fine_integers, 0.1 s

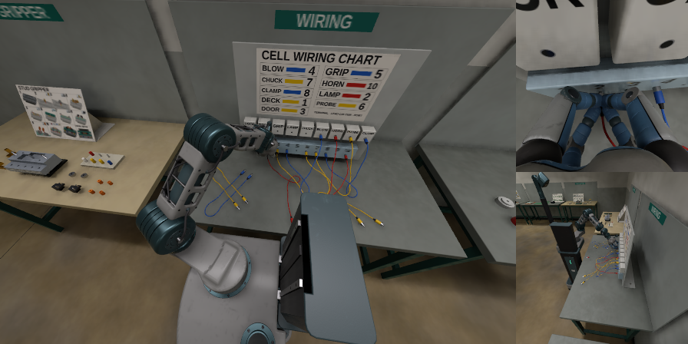R -24 -585 89, -6 -62 -78, -65 62 -44, 4, tips 0 -10 154, 8 0 153, 0 14 156, -16 0 156. Base. Head -83 52. Camera -51 90 737, 7 -62 -78, -99 -12 0
-2354,-58510,8855,9229,-25696,8630,447,0,-960,15388,762,0,15334,0,1387,15607,-1551,0,15580,0,0,0,-14501,9015

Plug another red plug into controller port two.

-2347,-59397,9095,9219,-25581,8789,0,0,552,14424,-1591,0,13595,0,-1627,13389,1547,0,13410,-1,0,3,-14499,9015
